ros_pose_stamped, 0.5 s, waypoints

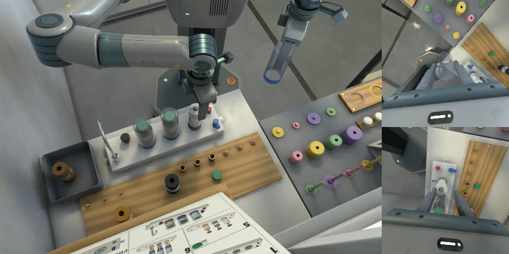R 491 -28 174, 0 0 -100, 92 38 0, 57. L 374 216 286, 0 0 -100, 94 -34 0, 57. Base. Camera 933 -56 964, -43 1 -90, -1 100 1
right_pose: {position: {x: 0.4914, y: -0.0283, z: 0.1745}, orientation: {x: 0.556, y: 0.831, z: 0.001, w: 0.001}}
right_gripper: {position: 0.0574}
left_pose: {position: {x: 0.3736, y: 0.2158, z: 0.2862}, orientation: {x: -0.817, y: -0.576, z: 0.001, w: 0.001}}
left_gripper: {position: 0.0567}
base: {forward: 0.0000, left: 0.0000, turn_left: 0.000}

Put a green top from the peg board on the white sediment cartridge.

right_pose: {position: {x: 0.5928, y: 0.0142, z: 0.1438}, orientation: {x: 0.556, y: 0.831, z: 0.003, w: 0.001}}
left_pose: {position: {x: 0.3742, y: 0.2161, z: 0.2862}, orientation: {x: -0.817, y: -0.576, z: 0.001, w: 0.000}}
left_gripper: {position: 0.0459}
base: {forward: 0.0000, left: 0.0001, turn_left: 0.000}
